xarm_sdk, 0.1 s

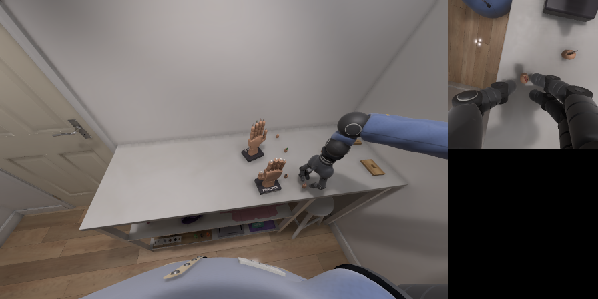R 543 -424 920, 0 0 -100, 93 37 0, 22, tips 0 -23 176, 15 22 178, -15 22 178. Base. Camera 134 -6 1606, 67 3 -75, 4 -100 -1
arm.set_servo_cartesian([543.4, -423.6, 919.6, 179.8, 0.0, 111.9])
arm.set_gripper_position(123)
arm.move_thumb(0.0, -22.8, 176.5)
arm.move_index(15.2, 21.8, 178.0)
arm.move_middle(-15.2, 21.5, 178.0)
base.move(0.0, 0.0, 0.0)

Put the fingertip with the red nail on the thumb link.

arm.set_servo_cartesian([543.4, -423.6, 917.8, 179.8, -0.1, 111.7])
arm.move_thumb(0.0, -22.6, 176.5)
arm.move_index(15.2, 21.2, 178.2)
arm.move_middle(-15.2, 21.2, 177.9)
base.move(-0.1, 0.0, 0.0)
